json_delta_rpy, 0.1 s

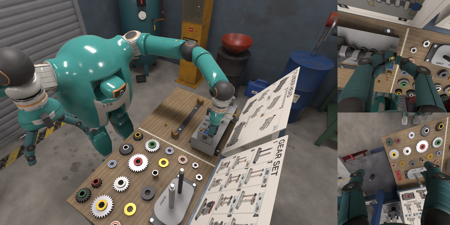R 418 -319 1205, 0 1 -100, 0 100 1, 126, tips 0 -75 146, 12 74 147, -12 74 147. L 609 184 978, -2 0 -100, 34 -94 -1, 1, tips 0 10 145, 12 -9 146, -12 -8 146. Base. Camera 845 -343 1629, -49 52 -70, 72 69 1

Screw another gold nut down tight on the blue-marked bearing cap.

{"left": {"position": {"x": -0.7, "y": -0.4, "z": 0.0}, "rotation": {"roll": -0.3, "pitch": 0.0, "yaw": -12.9}, "grip": 0.00}}
